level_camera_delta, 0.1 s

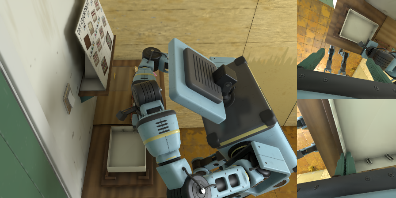R -30 1060 791, 0 100 1, -100 0 -1, 3. L -24 779 610, -4 99 16, -18 -16 97, 110. Camera 1150, -1 72 69, 100 1 0

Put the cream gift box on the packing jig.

R501509493499499500497 L500500501500500500500
